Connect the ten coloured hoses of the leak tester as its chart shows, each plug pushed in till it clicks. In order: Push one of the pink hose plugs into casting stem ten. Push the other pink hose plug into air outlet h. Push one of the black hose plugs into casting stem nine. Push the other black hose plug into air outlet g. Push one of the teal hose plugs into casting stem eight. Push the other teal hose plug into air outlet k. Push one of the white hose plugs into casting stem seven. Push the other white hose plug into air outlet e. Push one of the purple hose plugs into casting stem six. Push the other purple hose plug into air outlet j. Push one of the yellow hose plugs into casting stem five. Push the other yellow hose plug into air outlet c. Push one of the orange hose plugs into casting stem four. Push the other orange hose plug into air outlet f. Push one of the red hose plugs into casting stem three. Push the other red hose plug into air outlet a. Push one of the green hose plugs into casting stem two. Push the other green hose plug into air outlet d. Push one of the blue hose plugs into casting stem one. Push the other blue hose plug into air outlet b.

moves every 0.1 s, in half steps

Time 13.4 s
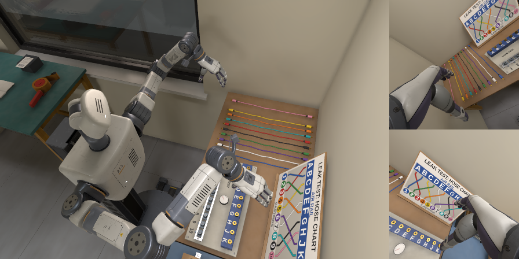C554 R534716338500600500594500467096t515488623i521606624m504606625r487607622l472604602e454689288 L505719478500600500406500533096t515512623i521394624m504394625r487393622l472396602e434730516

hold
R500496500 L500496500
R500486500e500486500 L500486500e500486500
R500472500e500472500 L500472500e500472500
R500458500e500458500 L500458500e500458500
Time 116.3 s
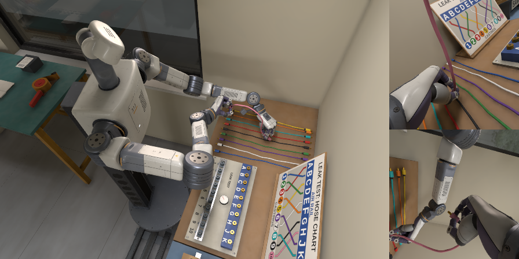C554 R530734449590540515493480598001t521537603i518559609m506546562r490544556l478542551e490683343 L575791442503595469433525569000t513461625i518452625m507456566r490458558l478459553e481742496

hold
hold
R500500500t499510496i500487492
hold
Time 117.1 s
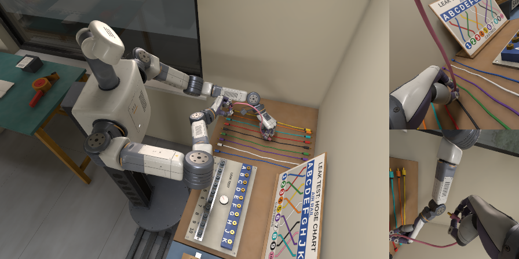C554 R529734449590540515493480598000t518537603i518559609m506546562r490544556l478542551e490683343 L575791442503595469433525569000t513462625i517452625m507456567r490458559l479459554e481742496

Lt502513500i497478501m500500506
Lm500500504r500500502
Li499495499r500500502l500500501
Li500499500r500500502
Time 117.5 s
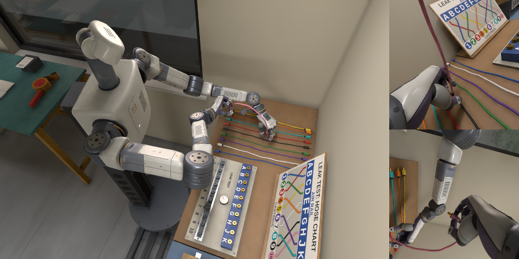C554 R529734449590540515493480598001t518537603i518559609m506546562r490544556l478542551e490683343 L575791442503595469433525569016t515475625i515431626m507457574r490459564l478459557e481742496

Lr500500502l500501501
hold
Lr500501501
Ll501500501
Rt500510495i503487492
Ll501500501
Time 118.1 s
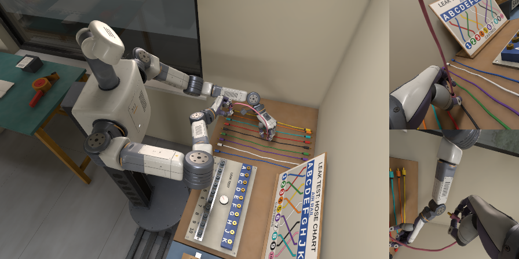C554 R529734449590540515493480598000t518537603i519559609m506546562r490544556l478542551e490683343 L575791442503595469433525569017t515476625i515431626m507457574r490460566l478460559e481742496

Ll500501501
hold
hold
hold
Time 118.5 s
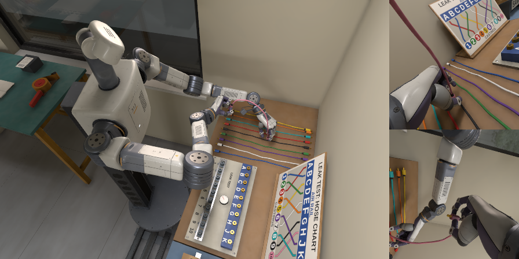C554 R529734449590540515493480598000t516537603i524558609m506546562r490544556l478542551e490683343 L575791442503595469433525569017t515476625i515431626m507457574r490460566l478461560e481742496

L504500501509498505500
L509502502520496510500
L511502502526496513500
L509504502528496511500
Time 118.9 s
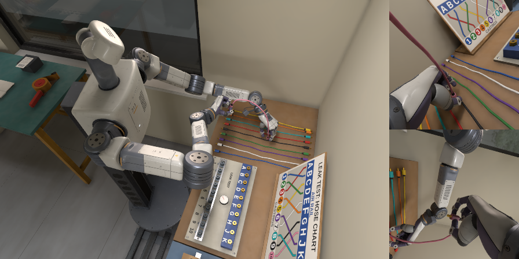C554 R529734449590540515493480598000t516537603i524558609m506546562r490544556l478542551e490683343 L576792443499598479430514570017t515476625i515431626m507457574r490460566l478461560e484739495

L510502504525496511500
L509500502522496509500
L506500502517498507500
L504502501516498506500
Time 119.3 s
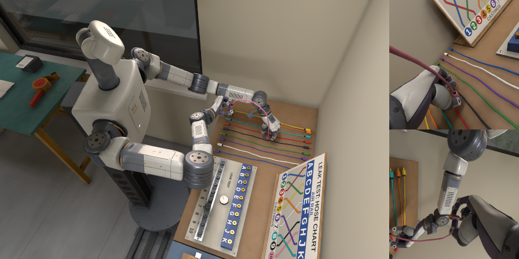C554 R529734449590540515493480598000t516537603i524558609m506546562r490544556l478542551e490683343 L577792444493600493428499569017t515476625i515431626m507457574r490460566l478461560e489735492

L504500501512498505500
Rt504510495i497487491 L503502500509498505500
L502500501506500502500
hold
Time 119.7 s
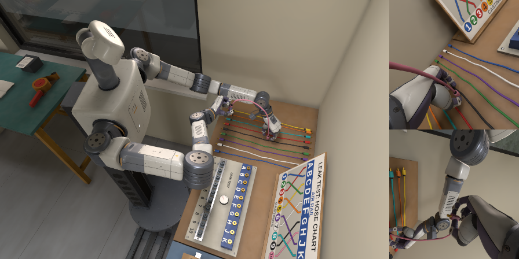C554 R529734449590540515493480598000t517537603i524558609m506546562r490544556l478542551e490683343 L578792444490599500428492569017t515476625i515431626m507457574r490460566l478461560e491732490

hold
hold
L502500504495500503500
L503500505489500506500
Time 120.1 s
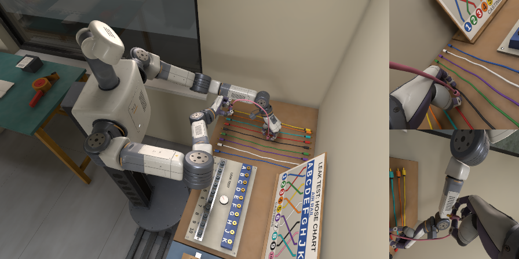C554 R529734449590540515493480598000t517537603i524558609m506546562r490544556l478542551e490683343 L578792445488599498428493569017t515476625i515431626m507457574r490460566l478461560e491732490

L503500505488500508500
L503500503489500506500
L503498503492500503500
L502500504495500503500
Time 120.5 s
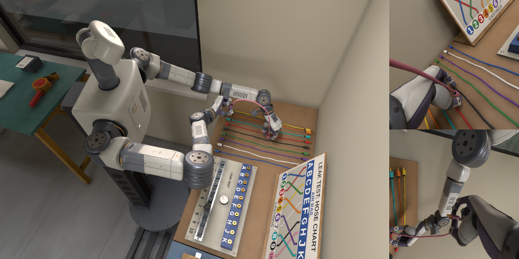C554 R529734449590540515493480598000t517537603i524558609m506546562r490544556l478542551e490683343 L578792445485599492428495569017t515476625i515431626m507457574r490460566l478461560e492730488

L500500503496500502500
Rt505510495i497486491
hold
hold
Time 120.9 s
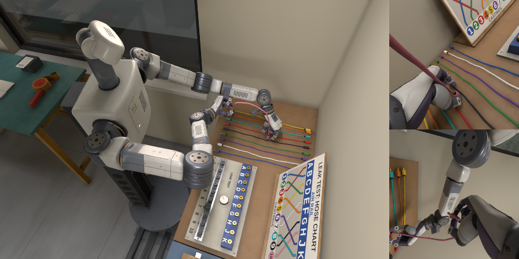C554 R529734449590540515493480598000t519537603i519559609m506546562r490544556l478542551e490683343 L578792445484598490428496569017t515476625i515431626m507457574r490460566l478461560e493730488

Ri501487493
hold
hold
Rt500510495
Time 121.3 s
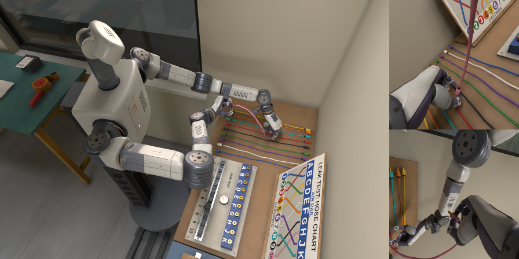C554 R529734449590540515493480598001t521537603i518559609m506546562r490544556l478542551e490683343 L578792446484598490428495569017t515476625i515431626m507457574r490460566l478461560e493730488

hold
hold
hold
hold
